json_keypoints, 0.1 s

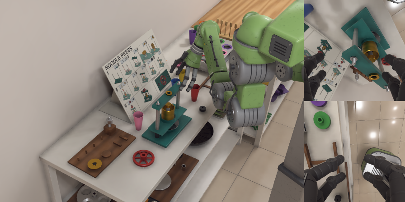R 479 -310 150, -1 0 -100, -95 -32 1, 34, tips 18 -25 147, 18 25 147, -18 25 147, -18 -25 147. L 510 84 227, 19 37 -91, -93 38 -4, 109, tips 19 62 147, 18 -63 147, -18 -63 147, -18 63 147. Base. Camera -518 1063 1216, 61 -49 -62, -62 -79 1
{"right": {"points": [479.7, -309.2, 270.4, 504.9, -300.9, 150.2, 453.3, -318.2, 150.5], "thumb": [18.4, -25.1, 146.9], "index": [18.4, 25.3, 146.7], "middle": [-18.4, 25.0, 146.5], "ring": [-18.4, -25.1, 146.8]}, "left": {"points": [486.8, 40.6, 336.0, 450.1, 108.7, 223.8, 569.6, 60.2, 229.6], "thumb": [18.6, 62.2, 146.7], "index": [18.4, -62.9, 146.9], "middle": [-18.4, -63.0, 147.1], "ring": [-18.4, 62.7, 146.9]}, "base": [0.0, 0.0, 0.000]}

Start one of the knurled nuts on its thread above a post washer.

{"right": {"points": [479.2, -309.1, 270.7, 504.5, -300.8, 150.5, 452.8, -318.1, 150.8], "thumb": [18.4, -24.8, 146.7], "index": [18.4, 25.4, 146.0], "middle": [-18.4, 24.8, 146.5], "ring": [-18.4, -25.3, 146.1]}, "left": {"points": [469.9, 23.5, 347.6, 448.2, 86.4, 232.6, 543.6, 23.5, 237.0], "thumb": [18.6, 56.2, 146.7], "index": [18.4, -51.9, 146.9], "middle": [-18.4, -52.0, 147.1], "ring": [-18.4, 51.7, 146.9]}, "base": [-0.1, 0.2, 0.000]}
